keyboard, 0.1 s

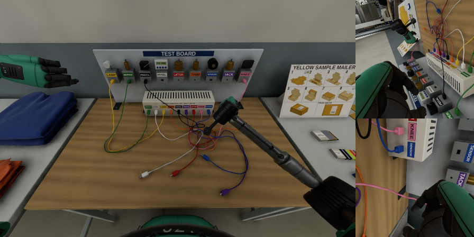R 268 419 420, 78 60 16, -26 8 96, 15, tips 15 26 124, 15 68 126, 6 44 74, -10 40 66, -22 39 60. L -358 217 382, 27 49 83, -94 -6 34, 12, tips 16 -28 124, 15 -65 126, 6 -43 74, -10 -40 66, -21 -39 59. Base. Head 0 43. Camera 566, 0 73 69, 100 0 0

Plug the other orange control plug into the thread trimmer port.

R> d17 f6 s2 e4
